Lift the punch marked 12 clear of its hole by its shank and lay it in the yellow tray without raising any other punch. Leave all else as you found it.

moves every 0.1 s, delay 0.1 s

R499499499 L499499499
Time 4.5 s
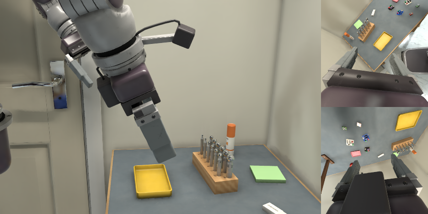C517 R497549368534590526479480596094e449434346 L465543457562573473429538440094e397448441

R503500504501502502500
R509501511502506505500
R517505520504512509500
R524510526506517513496
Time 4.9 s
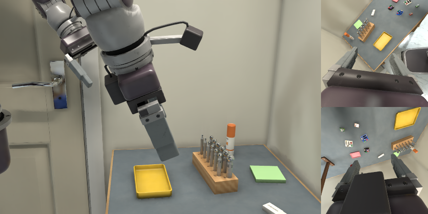C517 R500550371531592526486478596094e453434348 L464543457563573473429538440094e397448441

R527516530507521516500
R528520530508524517500
R527521528508525518492
R525521526508526519500
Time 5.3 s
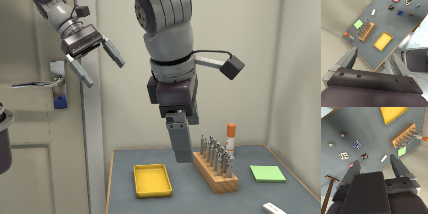C517 R512558384517595527523470593082e473438356 L465543457562573473429538440094e397448441

R524523525508526519500
R525525525508526519500
R525527526509526519500
R524527526509526519500
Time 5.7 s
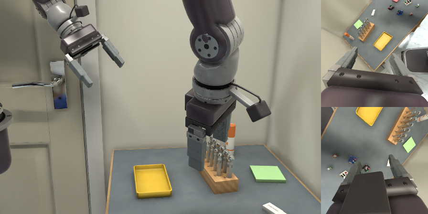C517 R522568395501594533563473573082e489451362 L464543457562573473430538440094e397448440

R524528527509527519500
R524529528509527519500
R522528528508525518500
R520526528507522515500
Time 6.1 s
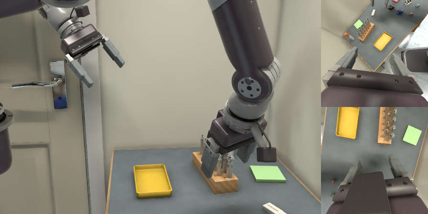C517 R532581407490589545591489541082e502469366 L465543457562573473429538440094e397448440

R516522525506517511500
R511515521504509505500
R506507514502503501500
L498499500
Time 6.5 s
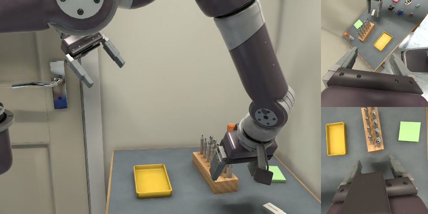C517 R538590416487584553597501523082e508484369 L465543457562573473429538440094e397448440

R500499501
hold
hold
hold
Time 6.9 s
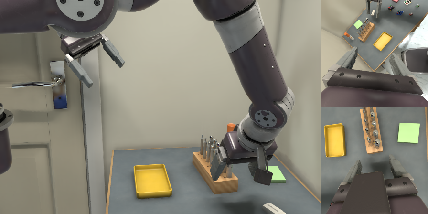C517 R538590417488584553597500522082e508486370 L465543457562573473429538440094e397448440

R499498500
R498497500
hold
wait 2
R498505505
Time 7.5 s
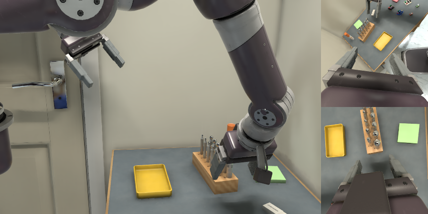C517 R538590417488584553598500522082e508485370 L465543457562573473429538440094e397448440

R497511511
R496517517
R496519519
R495519519
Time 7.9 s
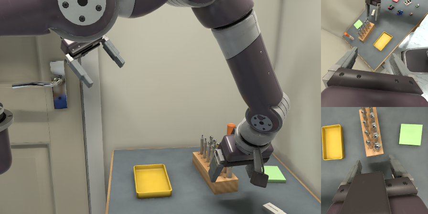C517 R538594422488584553597500522082e508490373 L465543457562573473429538440094e397448440

R495518518
R496515514
R497512510
R498506506
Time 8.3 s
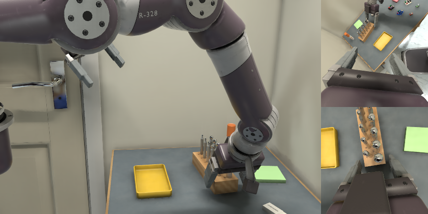C517 R536602429487584553597501522082e507498378 L465543457562573473429538440094e397448440

R498502502
hold
hold
hold
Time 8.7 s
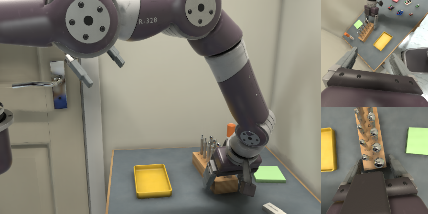C517 R536605430488584553597500522082e507500379 L465543457562573473429538440094e397448440

R499499500500500499460
R499499500500500499460
R499498500500500500460
R499498500500500500490
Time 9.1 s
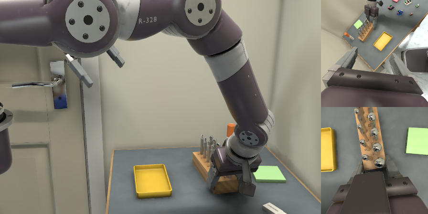C517 R536605430488584553598500522060e507500379 L465543457562573473429538440094e397448440

R498498499500501500490
R496498496500504500490
R494498492501509500500
R492498489500512500500
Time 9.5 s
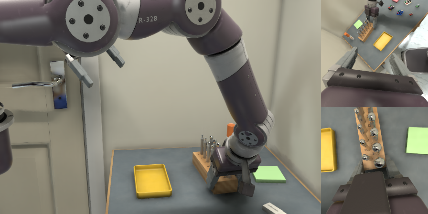C517 R536605430489584553598500520060e507499379 L465543457562573473429538440094e397448440

R491499489500512500500
R491499489500513500500
R491499489500513500500
R491499489499512500500
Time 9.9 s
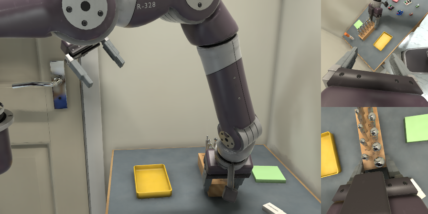C517 R533604426499583555600500502060e507494378 L465543457562573473429538440094e397448440

R490499490499512500500
R490499490499513500500
R490499490499513500500
R491499491499513500500
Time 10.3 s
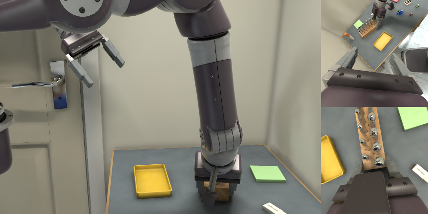C517 R530605422510583555598500482060e505490379 L465543457562573473429538440094e397448440

R491499492499513500500
R491499492499513500500
R492499492499512500500
R492499493499512500500
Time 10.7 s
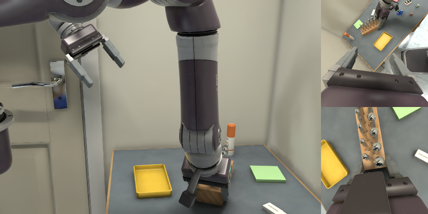C517 R526605418520583552593500464060e503488380 L465543457562573473429538440094e397448440

R492499493499513500500
R492499493499513500500
R492500493499513500500
R492500494499513500500
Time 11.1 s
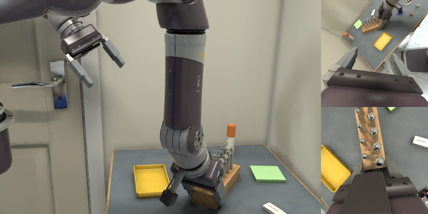C517 R524604416529583547585500447060e501487383 L465543457562573473429538440094e397448440

R492500494499513501500
R492500495499512501500
R492500495499513501500
R493500495499512500500
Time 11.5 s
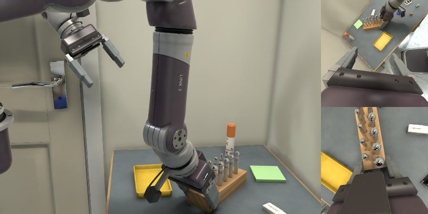C517 R521604413538583540573500432060e498487387 L465543457562573473429538440094e397448440

R494500496499510500500
hold
hold
hold
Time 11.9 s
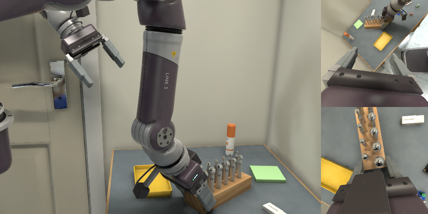C517 R519604412543583535563500422060e495487391 L465543457562573473429538440094e397448440

R498500499499501500518
hold
R499499500500500500500
hold
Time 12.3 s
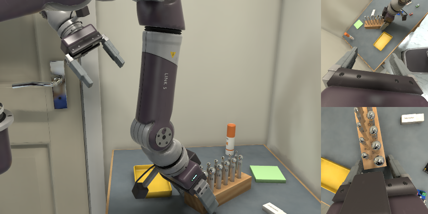C517 R519605412543584534562500422078e495487391 L465543457562573473429538440094e397448440

R498494498
R495485496
R492475494
R490466492
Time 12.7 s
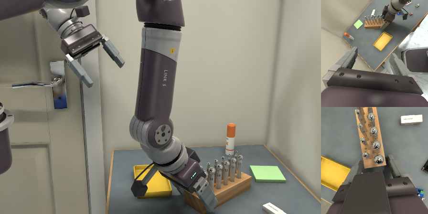C517 R518602411543584534563500422078e494484390 L465543457562573473429538440094e397448441

R494461492500494500500
R504457494501485500500
R513460496502476500497
R520469498503470500500
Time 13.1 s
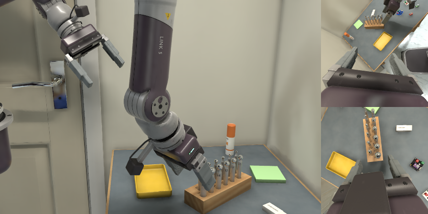C517 R517587408539583539570500428078e492469383 L464543457562573473429538440094e397448441

R525478500503467499500
R526485501503466499500
R527489503503466499500
R527493503502466499463
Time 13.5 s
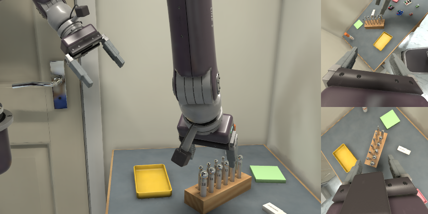C517 R526577409518581556594502466077e497463368 L465543457562573473429538440094e397448441

R526497505502466499460
R524501506502466499469
R522505508502468499500
R518509511502471499500
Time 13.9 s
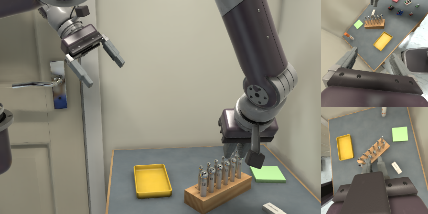C517 R538575412490579561599501515014e505473363 L465543457562573473429538440094e397448441

R511511512502478499500
R504512513501488499500
R500509511501495499500
R498504505
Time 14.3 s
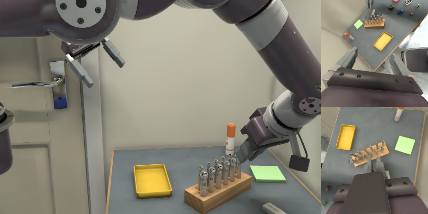C517 R543580416470578555589501546014e511490366 L465543457562573473429538440094e397448440

hold
R499498500
hold
R499504502
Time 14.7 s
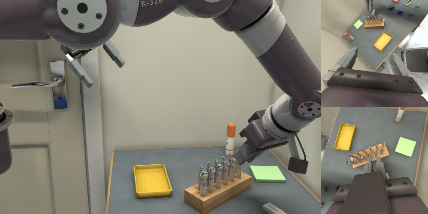C517 R543581418470578556588500547014e511492367 L465543457562573473429538440094e397448440

R499512505
R499518507
R497520508
R495518508
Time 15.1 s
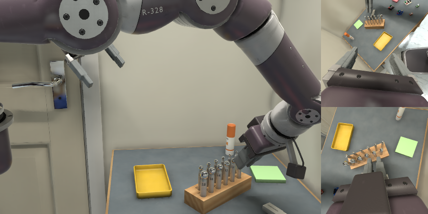C517 R543586420470578556588500547014e511497368 L465543457562573473429538440094e397448440

R495513508
R495510508
R495509507
R495507505
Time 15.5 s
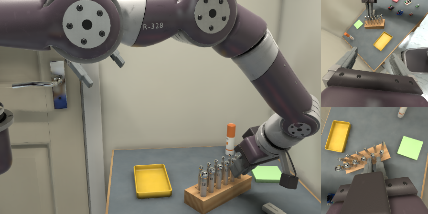C517 R542593423470578556588500547014e511502371 L465543457562573473429538440094e397448440

hold
hold
hold
hold
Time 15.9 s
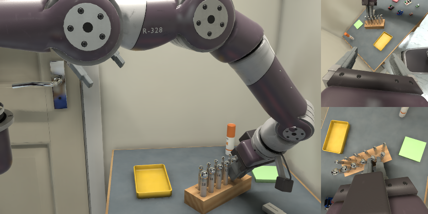C517 R541595424470578556588500547014e511504372 L465543457562573473429538440094e397448440

R499499500500500500486
hold
hold
hold
hold
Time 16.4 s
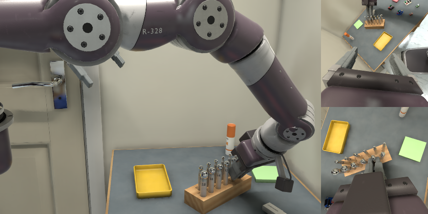C517 R541595424470578556588500547009e511504371 L465543457562573473429538440094e397448440

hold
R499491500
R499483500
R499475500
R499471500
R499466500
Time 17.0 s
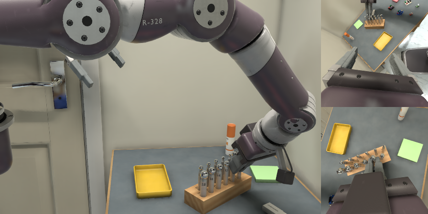C517 R541589424470578556588500547009e510499371 L465543457562573473429538440094e397448440

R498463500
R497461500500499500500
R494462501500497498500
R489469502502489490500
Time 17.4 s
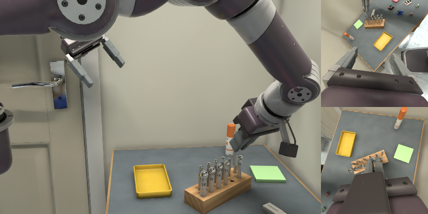C517 R541575425471578556588499547009e508487371 L465543457562573473429538440094e397448440

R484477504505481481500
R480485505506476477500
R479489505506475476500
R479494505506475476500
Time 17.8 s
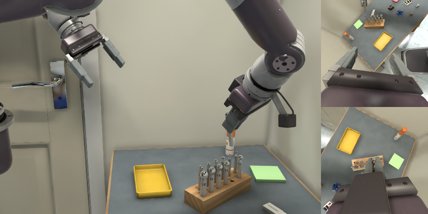C517 R536565426476581554572477565009e502473372 L465543457562573473429538440094e397448440

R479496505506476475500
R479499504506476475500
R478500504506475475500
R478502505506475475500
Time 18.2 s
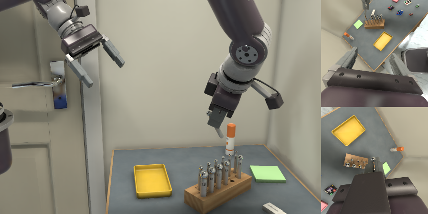C517 R527564428487582555533451581009e495464374 L465543457562573473429538440094e397448440

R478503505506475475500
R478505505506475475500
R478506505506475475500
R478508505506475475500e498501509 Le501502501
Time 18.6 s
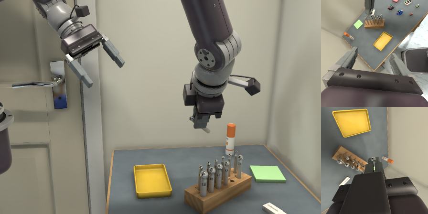C517 R518566430496581559483441579009e491460376 L465543457562573473429538440094e397448441

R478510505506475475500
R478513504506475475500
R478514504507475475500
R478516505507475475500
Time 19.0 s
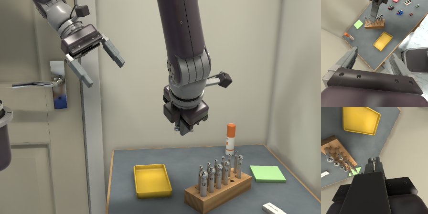C517 R509571432501576565438450560009e490462379 L465543457562573473429538440094e397448440

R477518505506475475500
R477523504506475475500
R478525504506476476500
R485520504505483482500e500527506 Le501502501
